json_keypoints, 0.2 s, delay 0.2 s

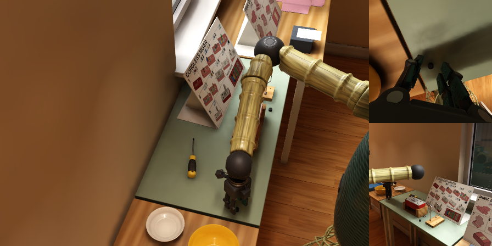R 508 82 48, -1 -1 -100, -47 -89 2, 44. Base. Camera 286 888 1393, 31 -60 -74, -91 -42 -4
{"arm": {"points": [509.4, 83.5, 168.1, 523.0, 110.2, 47.6, 493.3, 53.7, 48.6]}, "base": [0.0, 0.0, 0.000]}

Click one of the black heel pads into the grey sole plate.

{"arm": {"points": [503.9, 82.0, 142.6, 513.7, 101.3, 22.5, 493.2, 62.0, 22.7]}, "base": [0.1, 0.0, 0.000]}
